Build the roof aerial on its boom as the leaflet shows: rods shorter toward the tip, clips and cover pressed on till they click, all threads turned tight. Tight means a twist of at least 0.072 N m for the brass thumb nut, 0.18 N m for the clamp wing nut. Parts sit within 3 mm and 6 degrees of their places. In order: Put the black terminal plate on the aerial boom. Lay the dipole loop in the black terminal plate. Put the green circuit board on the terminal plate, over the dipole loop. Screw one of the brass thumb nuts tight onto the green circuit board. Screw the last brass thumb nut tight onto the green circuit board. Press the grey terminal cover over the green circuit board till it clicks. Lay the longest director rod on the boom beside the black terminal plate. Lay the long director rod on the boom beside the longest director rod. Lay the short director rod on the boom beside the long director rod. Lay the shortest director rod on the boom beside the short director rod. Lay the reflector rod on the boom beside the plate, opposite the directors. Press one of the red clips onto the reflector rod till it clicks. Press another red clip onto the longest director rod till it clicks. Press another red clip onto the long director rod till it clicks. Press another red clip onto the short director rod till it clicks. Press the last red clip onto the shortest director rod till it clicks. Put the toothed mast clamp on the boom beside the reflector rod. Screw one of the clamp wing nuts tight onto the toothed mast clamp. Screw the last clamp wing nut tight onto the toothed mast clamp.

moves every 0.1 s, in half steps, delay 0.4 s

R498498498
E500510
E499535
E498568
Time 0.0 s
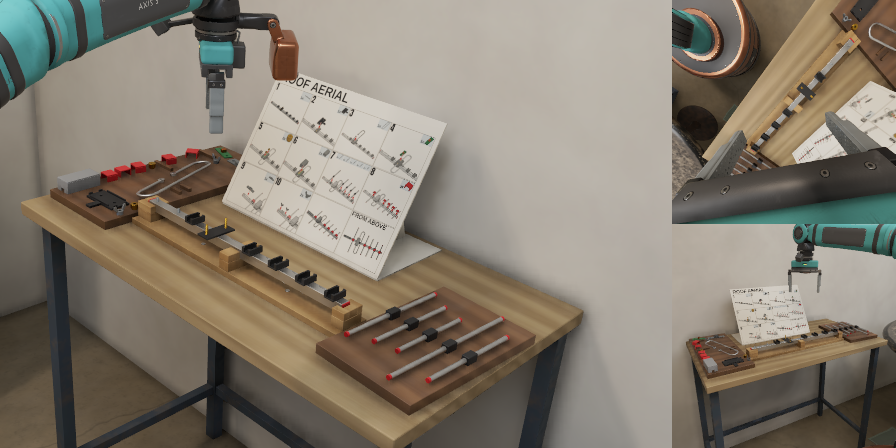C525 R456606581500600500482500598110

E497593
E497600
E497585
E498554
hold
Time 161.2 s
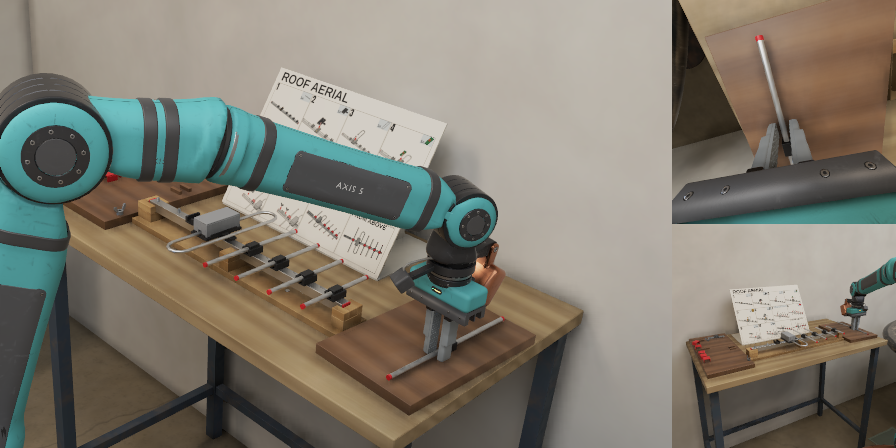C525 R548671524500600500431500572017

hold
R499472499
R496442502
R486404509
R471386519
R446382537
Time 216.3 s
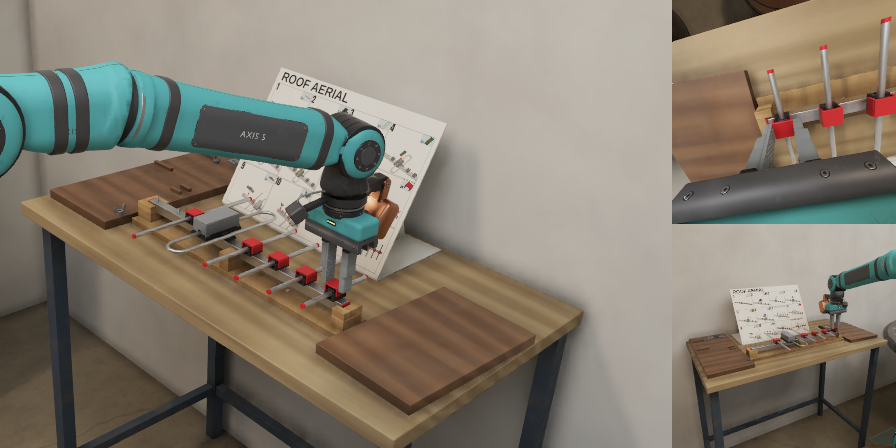C525 R510660550500600500427500568026

R499518499
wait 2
R499510499
R499504499
R499498499
R499494499
hold
R497494497501500499500
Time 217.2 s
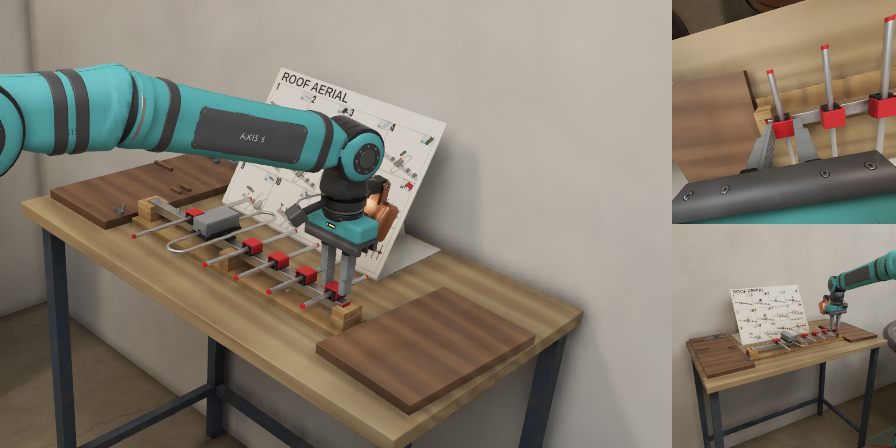C525 R510661550500600500427500568026

hold
hold
hold
R499496499500500500510
R499496499500500500509
hold
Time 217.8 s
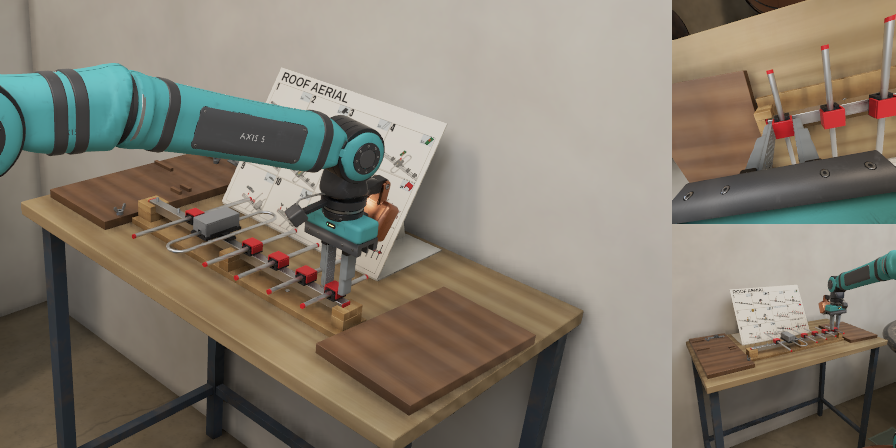C525 R509661550500600500427500568026

hold
hold
hold
R496474501500498500500
R490450510500494500500
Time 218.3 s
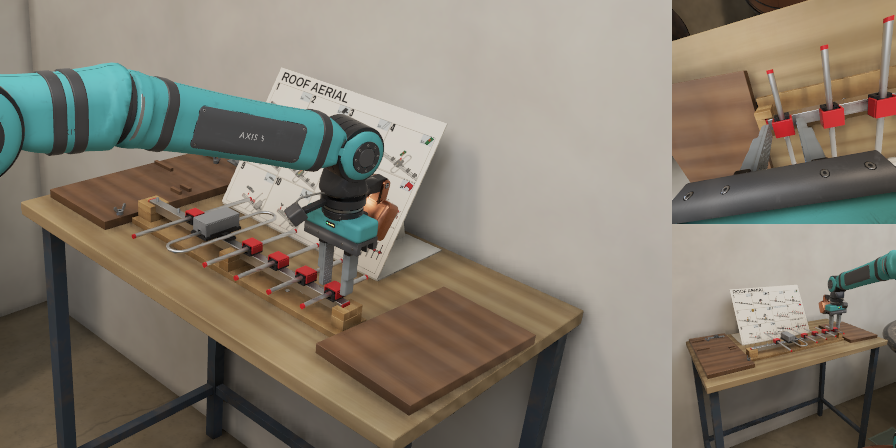C525 R509660550500600500427500568035

R472430534500486500500
R450430561499478501500
R430444587497472503500
R417462604496468501500
R410480612496466501500
R408490615498466501500
R407496615498466501500
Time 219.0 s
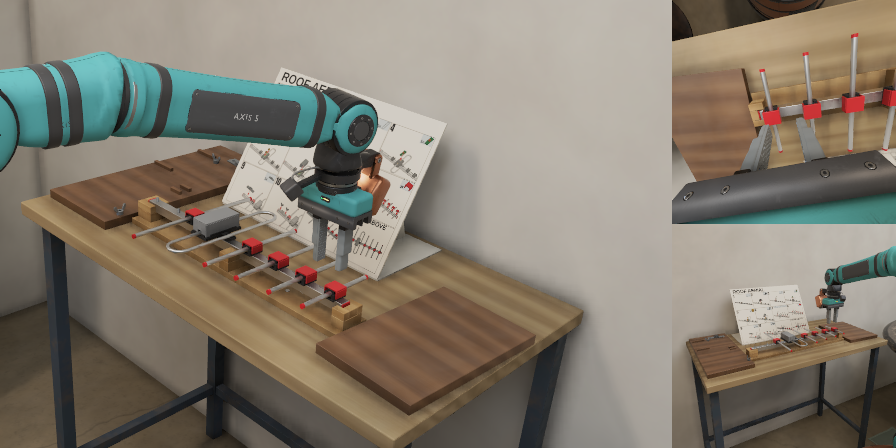C525 R505650556500600500422500562035

R407498614498466501500
R406500615496466502500
R407498616497468503500
R406498615499468503500
R408498615498468501500
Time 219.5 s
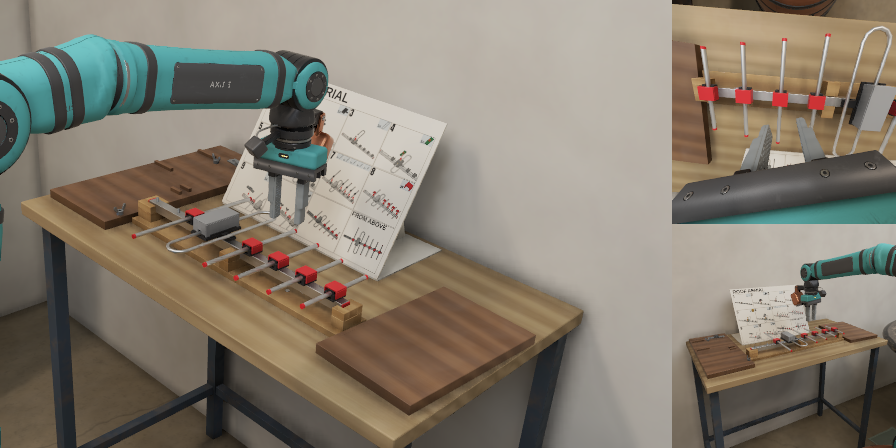C525 R486645581501600496408502540035

R408498615498466500500
R409498617498466500497
R409500618498466500500
R413500620498468500500
R423500625498468500500
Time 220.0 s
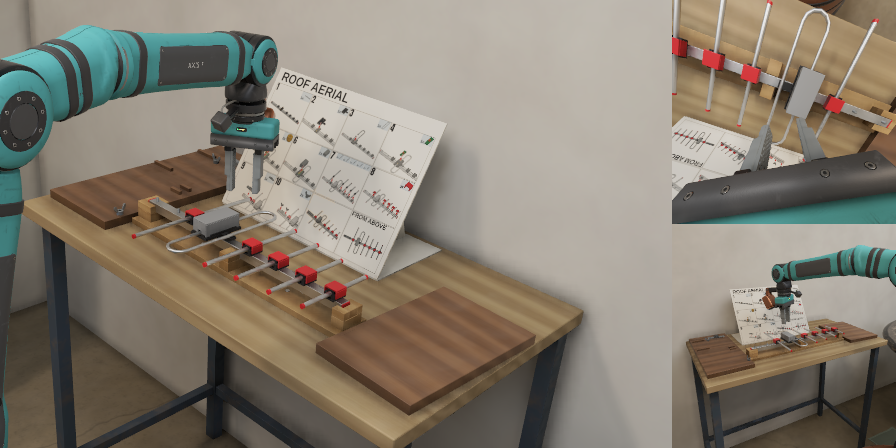C525 R465645607501600493401502515035

R436498630498466500500
R457498638498466500500
R477498642498466500500
R503500644498468498500
R522500643499468498500
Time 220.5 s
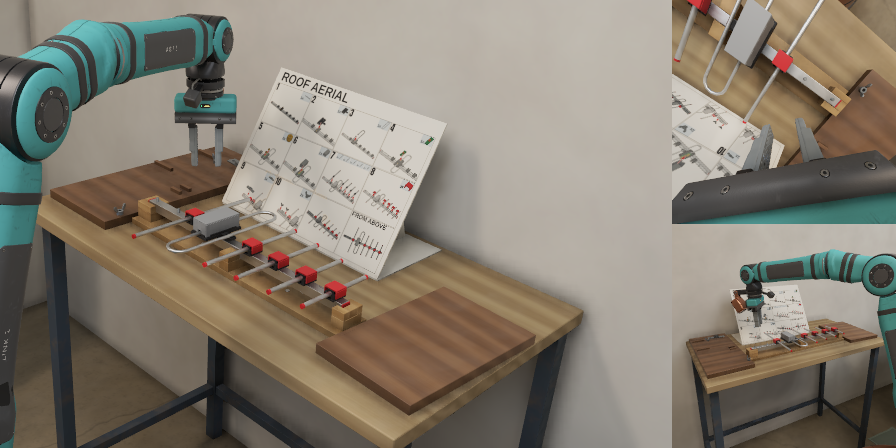C525 R445645635504600491401503488032

R540502638497468497500
R552506632497468497500
R556518620499470497500
R553530606499472497500
R547546591499474497500
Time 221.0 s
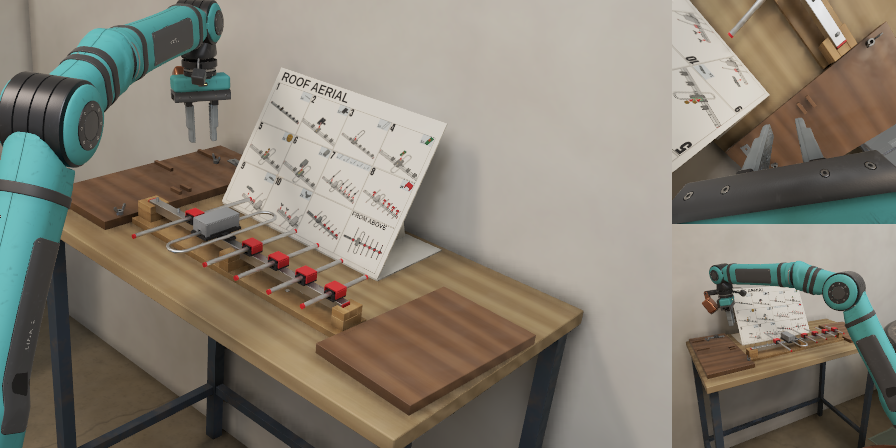C525 R441645667508599491407504463032

R537568573499476497500
R528578551499480497500
R515568526
R505546509
R500524500
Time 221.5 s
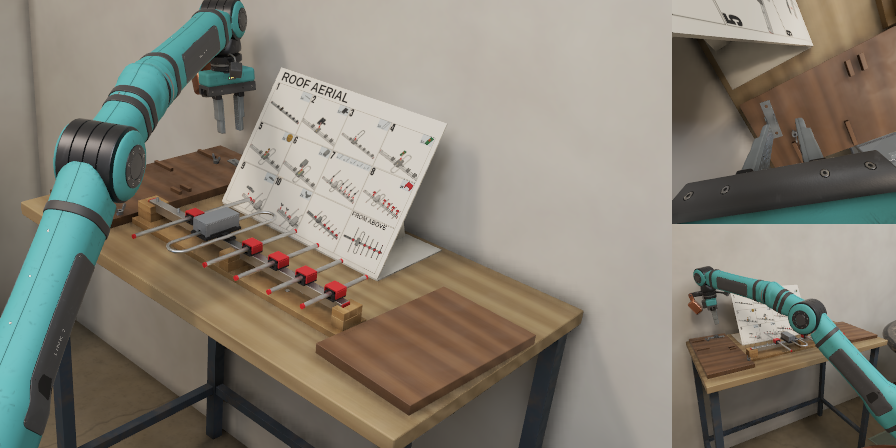C525 R452650695511599491419504442032

hold
hold
hold
R500512497
R498526499500498500500
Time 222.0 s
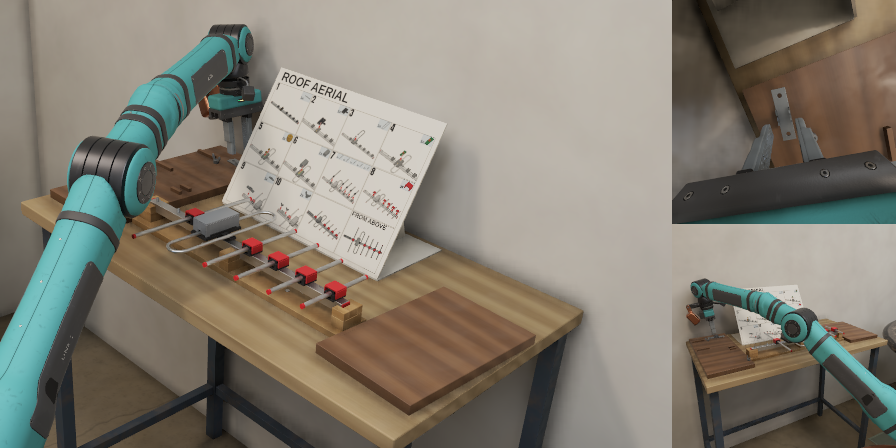C525 R456664702513599492424505435032

R498532499
R497526497
R498514496
hold
hold
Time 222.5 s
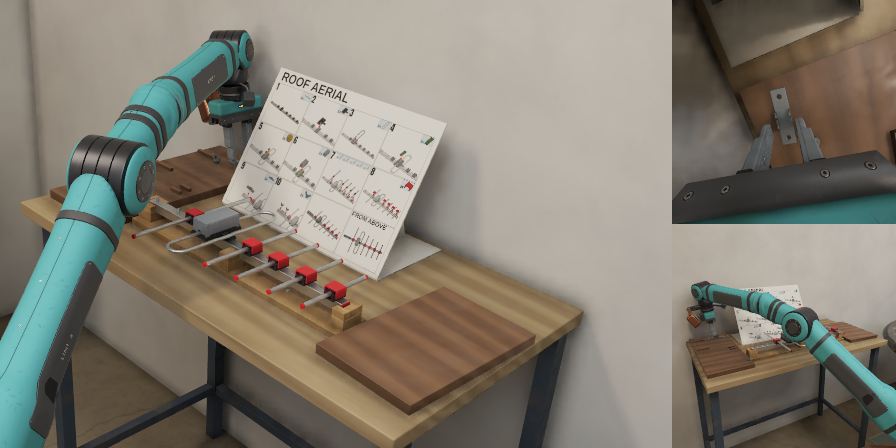C525 R456668702513599492425505435032

R498496499
R498496499500500500478
hold
hold
hold
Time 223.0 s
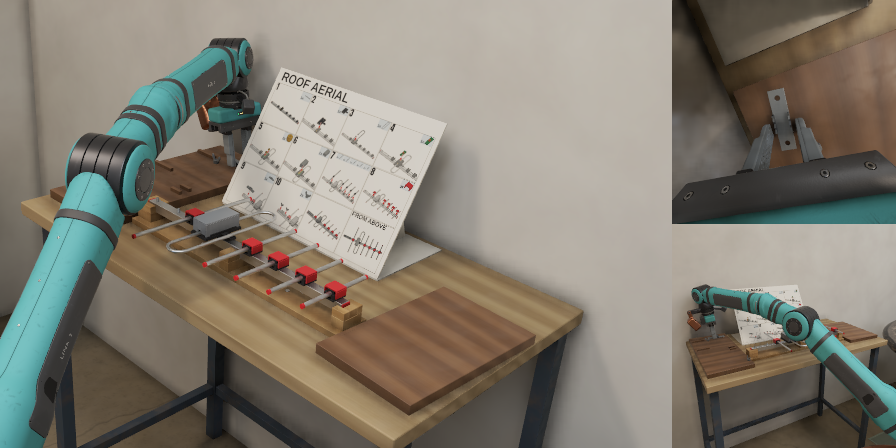C525 R456671702513599492425505434032

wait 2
R494472495
R485448487
R457428467
R426430445501498498500
R399446425
R384464414500496500500
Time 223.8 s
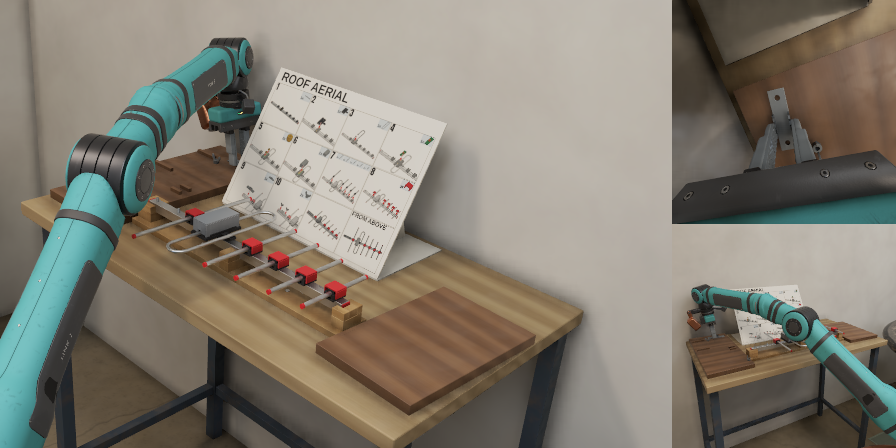C525 R456670702513599492425504434021

R377482410500494500500
R376490408
R375494405500494500500
R379494401
R394496391499494501500
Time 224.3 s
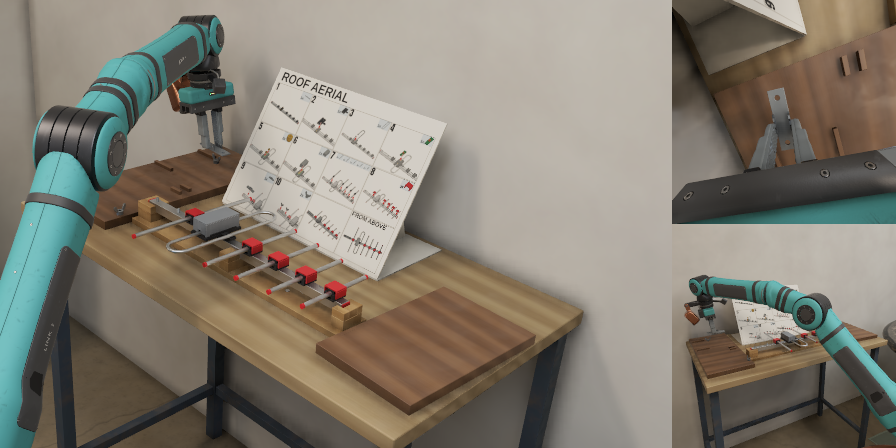C525 R439657690514599492426505433021

R414496378
R460496365500494503500
R505494360
R554494368500496500500
R584496380500496500500
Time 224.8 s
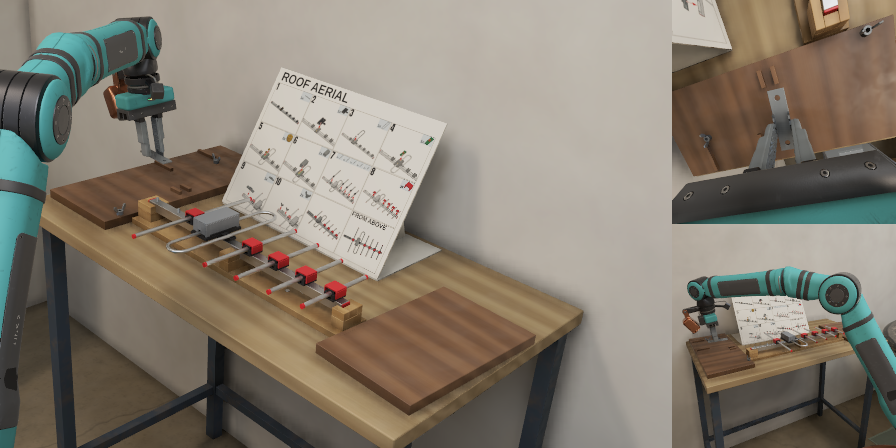C525 R412657668515599493429506430021

R594500396
R588502409
R565508432499498499500
R542512457
R519510479
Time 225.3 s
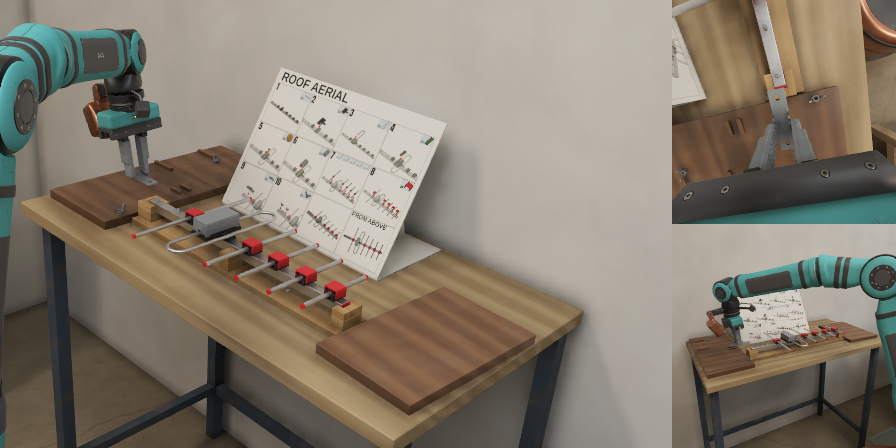C525 R415657639514599494431505427021

hold
R502498496
hold
hold
hold
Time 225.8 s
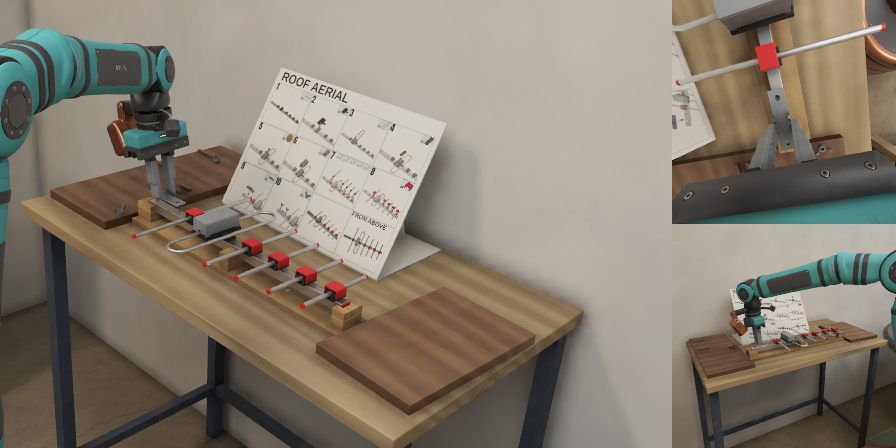C525 R429659625514599493433505426021

R499500499500500503500
R499502499497500506500
R499506499
R499508499
R499510499
R499510499
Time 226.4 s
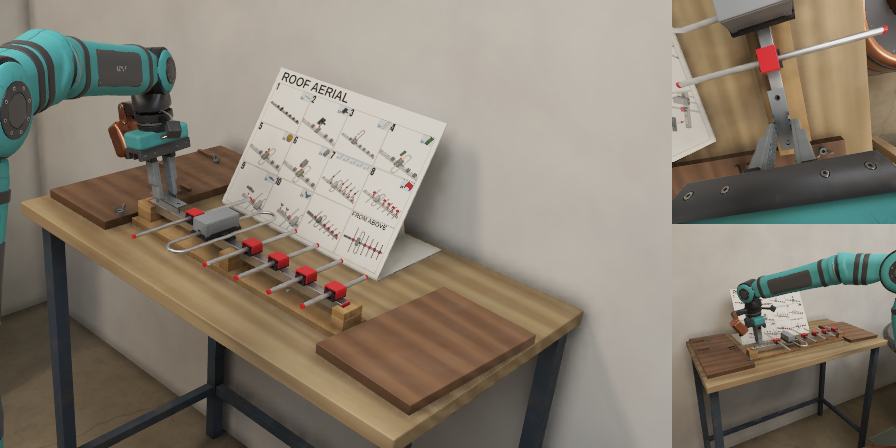C525 R429659624514599493433505426021

R499510499
R497508497
R497504497
hold
R499498499
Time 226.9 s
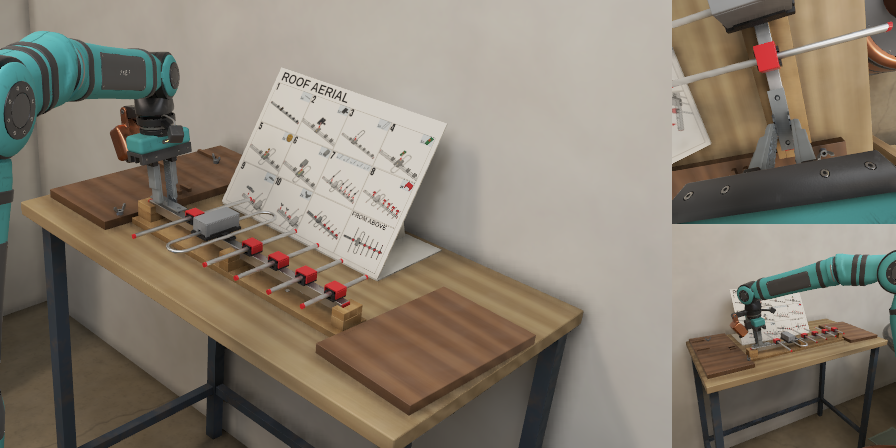C525 R429662625512599492432502426021

hold
hold
R499498499501500501510
R499498499501500501509
hold
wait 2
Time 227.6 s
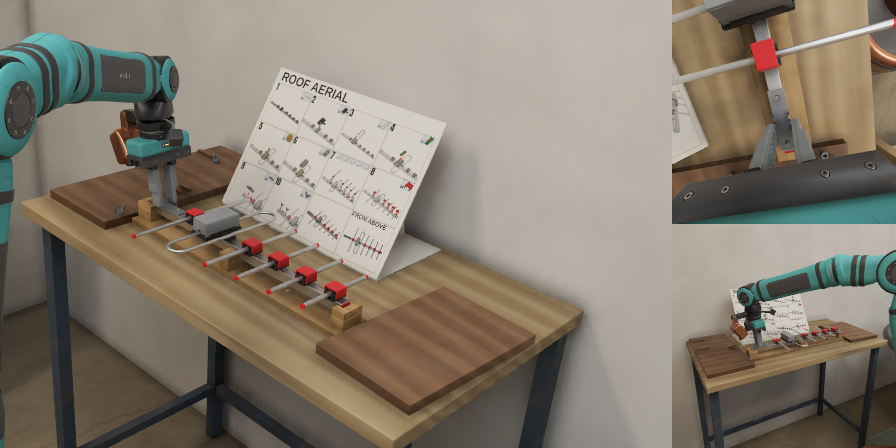C525 R429663624512599492432502426021

hold
R499480499500484500500
R497460500501468501500
R492438500503444503500
R483426501502426506495
R463424502503410508500
R444434507502402508496
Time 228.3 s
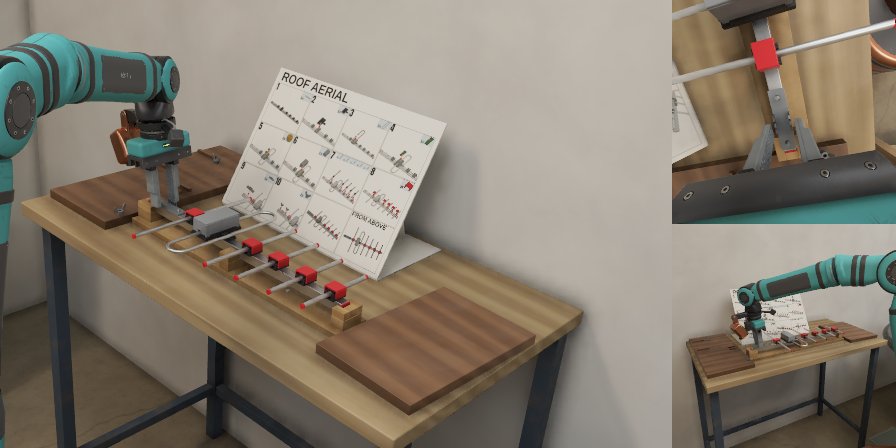C525 R429663625512599492434502425030

R425462507499400509500
R414494508497398508500
R422532506496398508500
R438558505497400508500
R461570501495408507500
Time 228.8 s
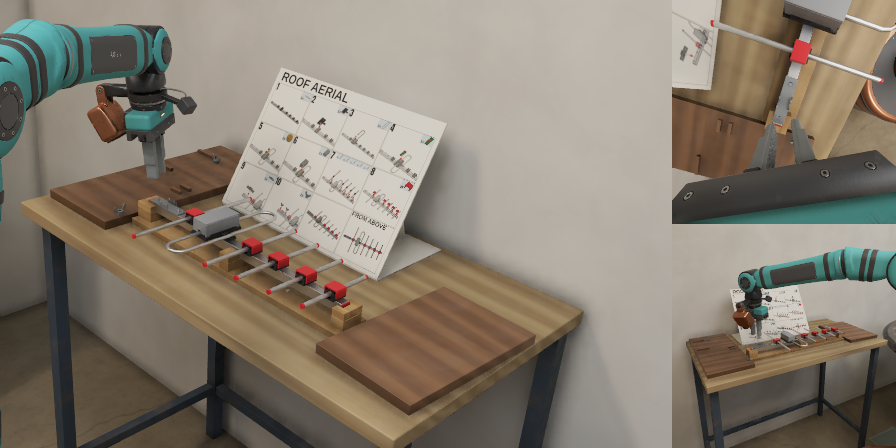C525 R423648625509600501487502401021

R478570499494420506500
R488558496496440505500
R494544497499462501500
R497524497500480500500
hold
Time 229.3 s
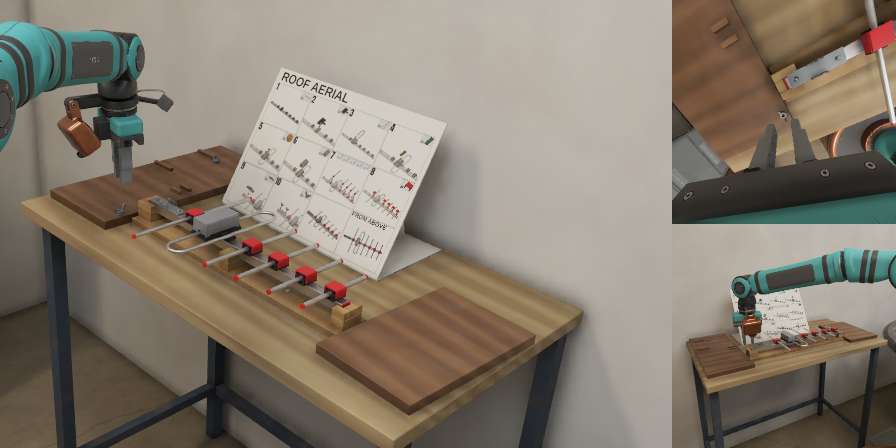C525 R408655627502600502561500421021

hold
hold
R499508498
R498518497498500501500
R498522497
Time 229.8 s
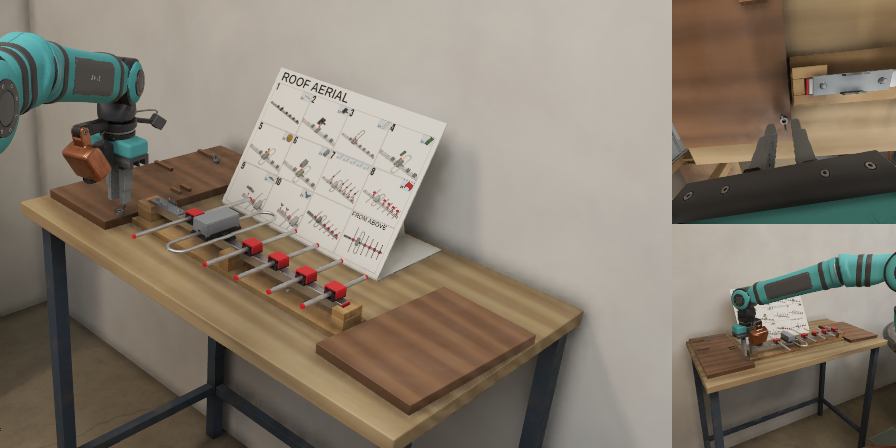C525 R407665627500600500582500443021

R499518496
hold
R499502498
hold
R499498498502500499479
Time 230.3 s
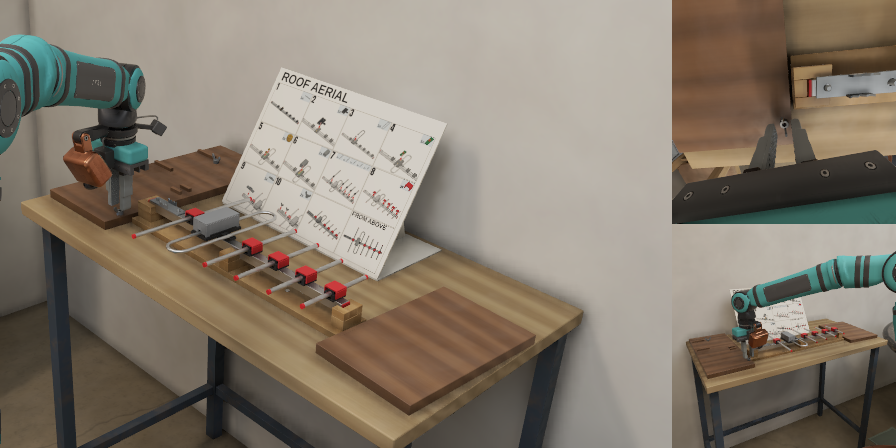C525 R407668627499600500582500443021

hold
hold
R499496498500500500500
hold
hold
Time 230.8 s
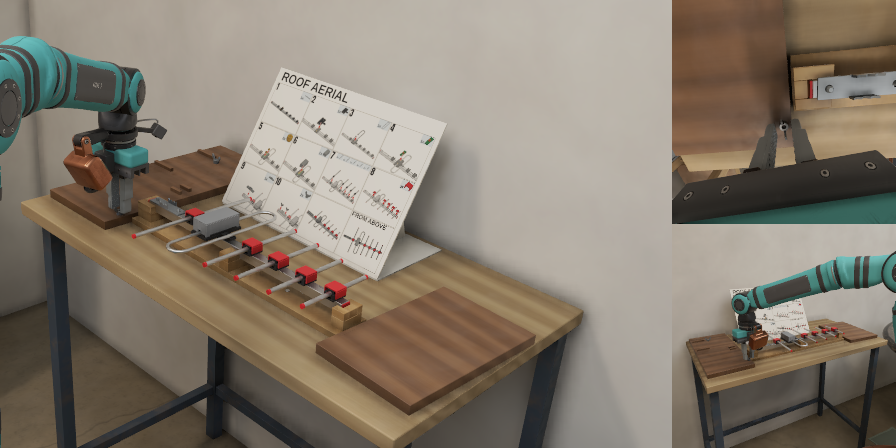C525 R407669627500600500582500443011

hold
R501474497
R505450497500498500500
R525424490500494500500
R550418480500490500500
R585432469500488500500
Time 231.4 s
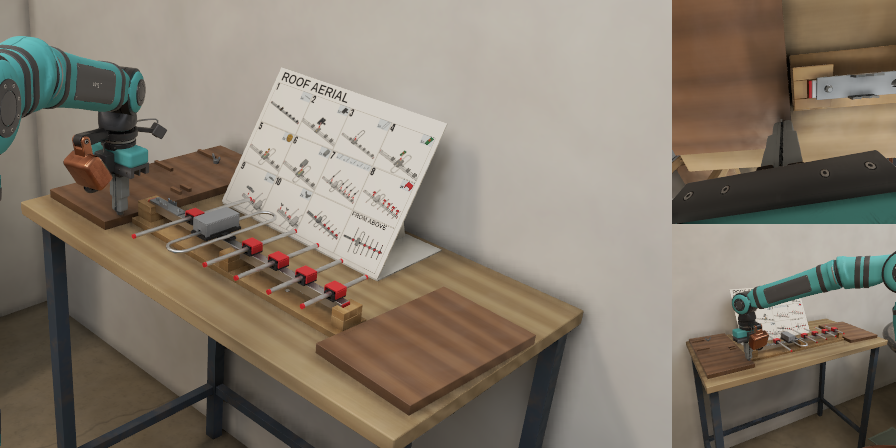C525 R407669627500600500582500443002

R609458463499486498500
R615486462499486498500
R604504464499488498500
R572520474
R541526483
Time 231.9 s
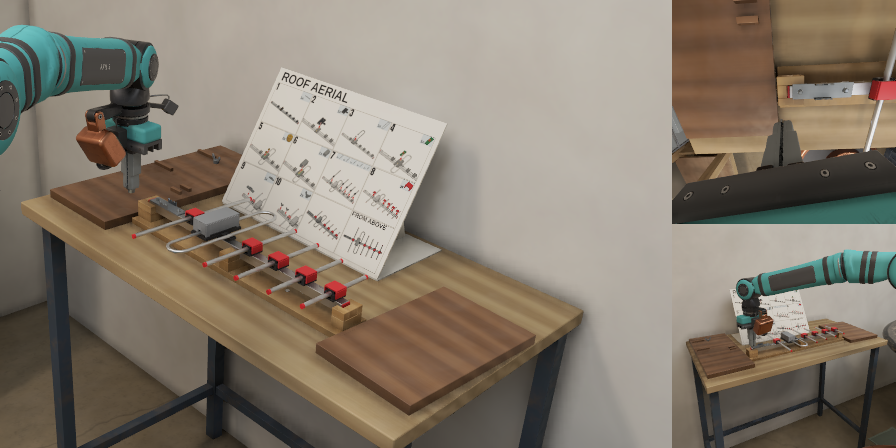C525 R415655624499600500585501448002

R516522492
hold
hold
hold
hold
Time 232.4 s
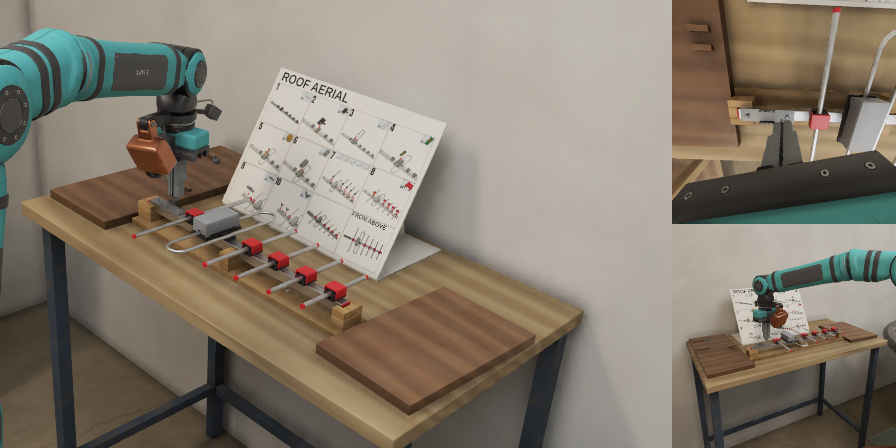C525 R436656618499600500589500454002

R499500498
R499502498
R498506496
R498506496
R496506497
R497504499
hold
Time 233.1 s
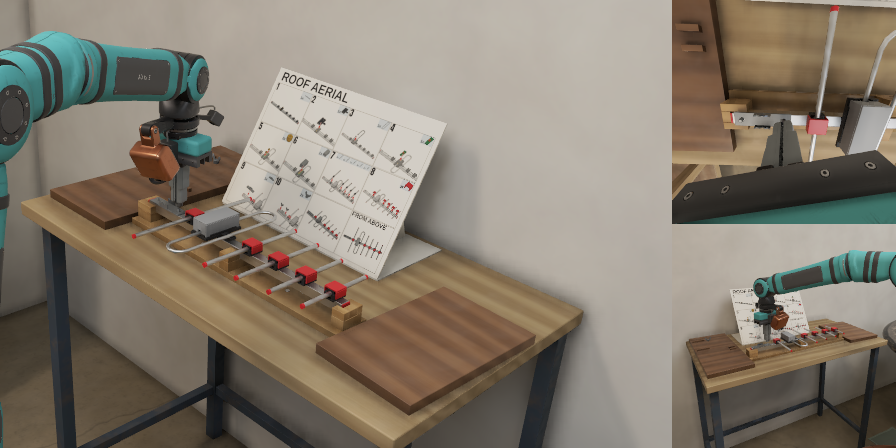C525 R437658618500600500589500454002

R499500498
hold
hold
R499498498502546499500
R499498498502592499500
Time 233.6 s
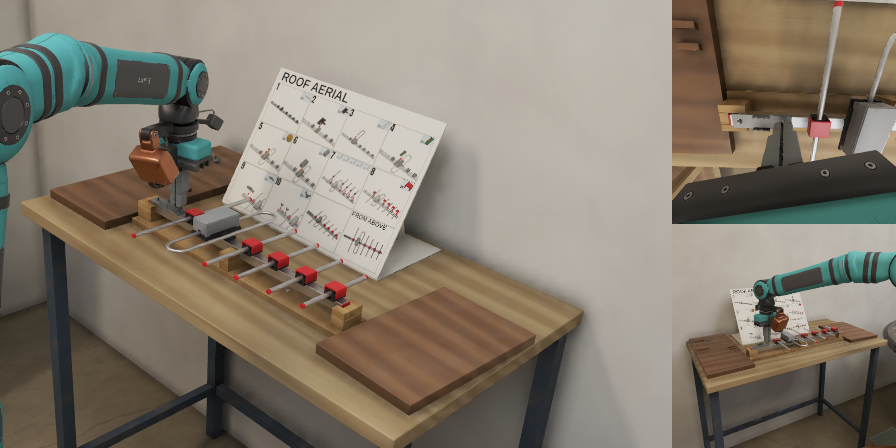C525 R436660617500600499589500454002

R499498498500624500500
R499498499500630500500
R500498497500632500500
R499498497500632500500
R500498498500632500500
R500498498500632500500
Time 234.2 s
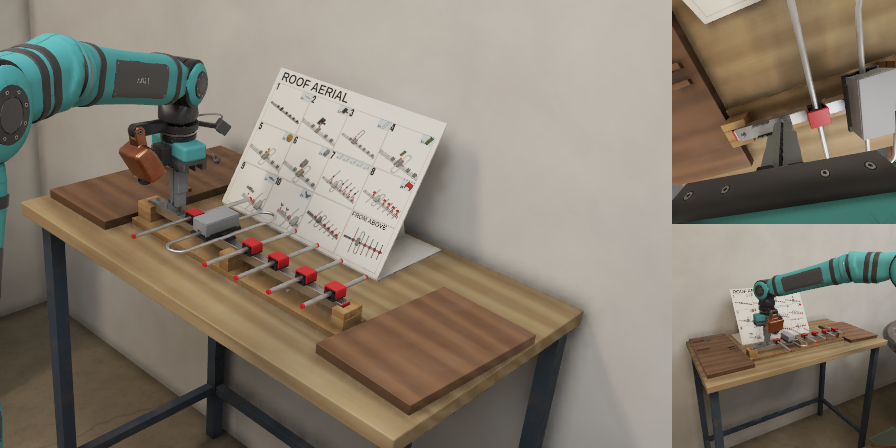C525 R436660617500600500560500420002

R500498498502632498500
R499498498501630497500
R498498497502630499500
R500498497500632500500
R499498497500632500500
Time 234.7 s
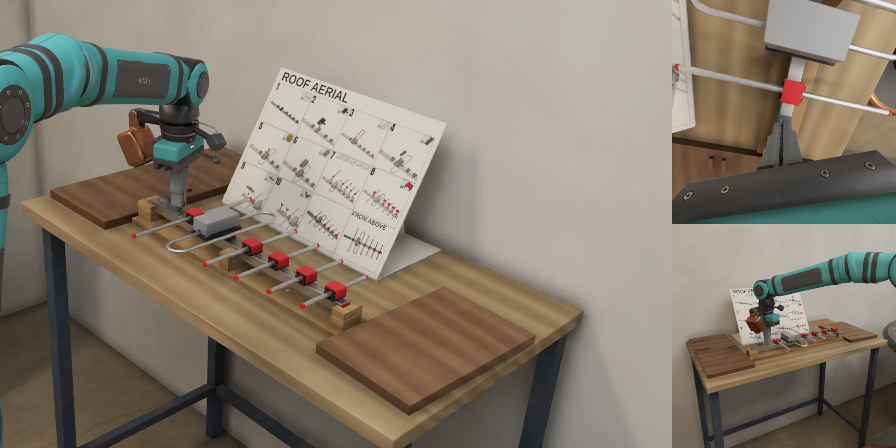C525 R436660618499600499460499408002

R499498497500632500500
R498498498500632498500
R498498498500632498500
R498498499500632500500
R499498498500632500500
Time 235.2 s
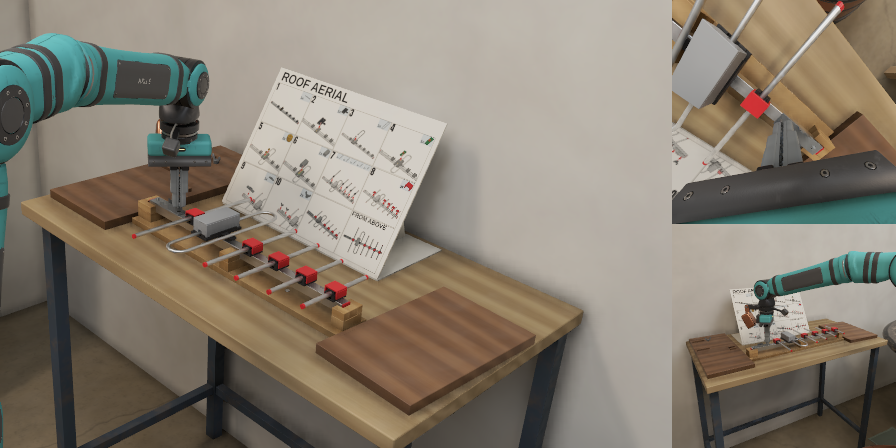C525 R436660618499600500401499488002

R497498497500632500500
R497498498500632500500
R498498499500630500500
R499498498500630500500
R498498498500632500500
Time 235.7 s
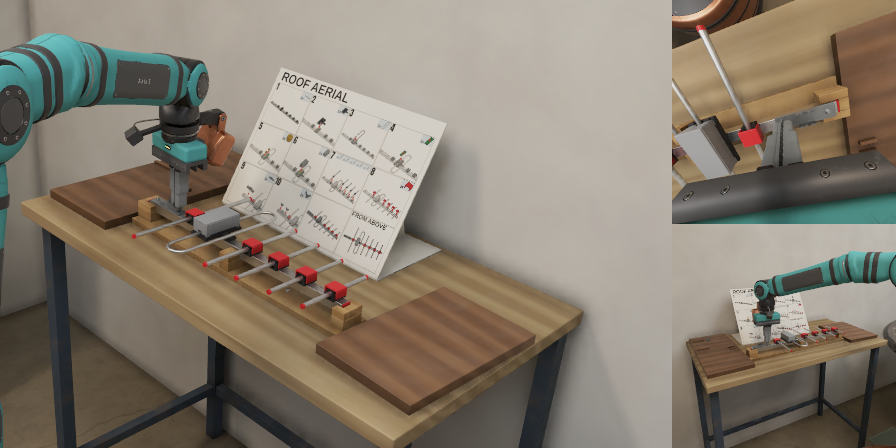C525 R437660617500600500440500580002

R498498498500632500500
R499498498500632500500
R499498498500632500500
R499498499500632500500
R498498499500624500500
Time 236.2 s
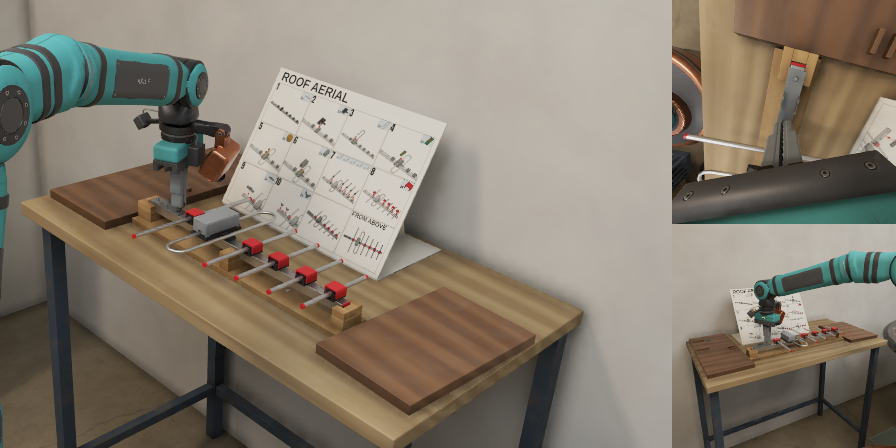C525 R436660617500600500538499592002

R498498499499586502500
hold
hold
hold
hold
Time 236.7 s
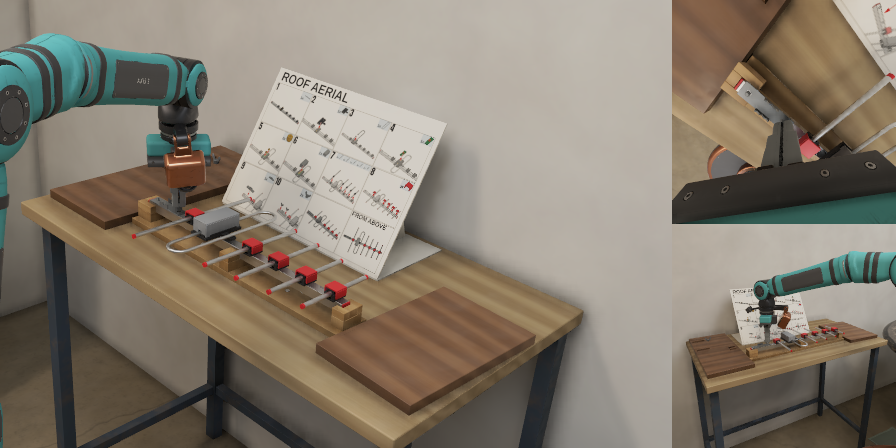C525 R436660617501600500599499514002

R498498498502500500536
hold
hold
hold
R500496498500476498500
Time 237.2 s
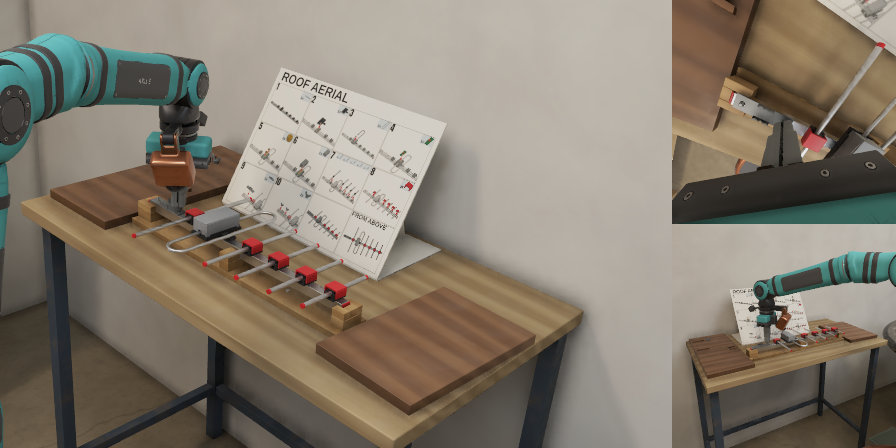C525 R436660617500600499600500496004

R500496498500432498500
R498496498500392500500
R498498498500372500500
R499498497500368500500
R499498497500368500500
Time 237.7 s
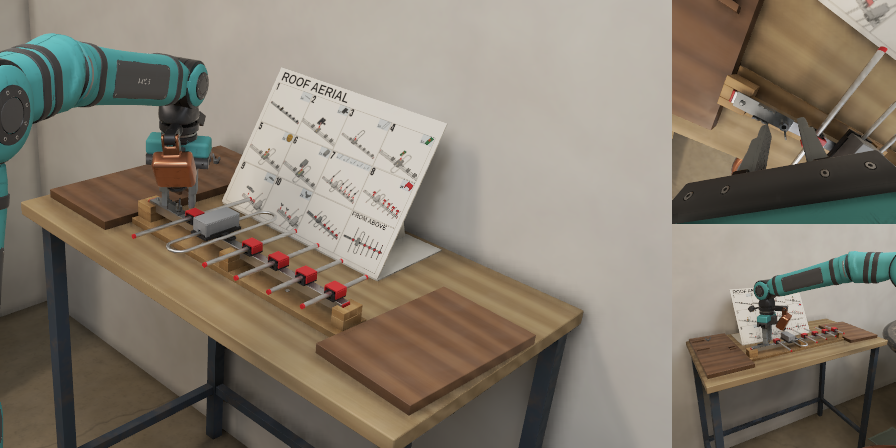C525 R436660618500600500600500505038

R497496497500368500500
R499496498500368500500
R497496499502368499500
R500498498502370500500
R498498498502370500500
